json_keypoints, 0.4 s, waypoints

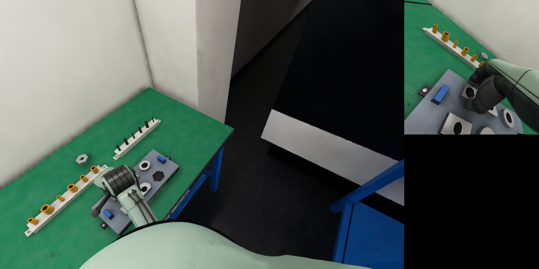R 508 166 50, -1 0 -100, 86 50 0, 36, tips 20 28 148, 31 84 150, 8 84 150, -14 52 68. Base. Camera 100 -31 772, 58 -26 -77, -41 -91 0
{"arm": {"points": [508.4, 166.0, 169.9, 483.2, 152.1, 50.0, 532.0, 180.5, 49.7], "thumb": [19.8, 28.2, 148.3], "index": [30.8, 83.7, 149.8], "middle": [8.2, 83.8, 149.8], "ring": [-13.5, 52.0, 67.8]}, "base": [0.0, 0.0, 0.000]}

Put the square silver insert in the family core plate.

{"arm": {"points": [508.1, 165.9, 168.5, 483.0, 152.1, 48.6, 531.9, 180.4, 48.4], "thumb": [19.8, 27.1, 148.4], "index": [30.8, 84.7, 149.8], "middle": [8.5, 84.3, 149.8]}, "base": [0.3, 0.0, 0.000]}
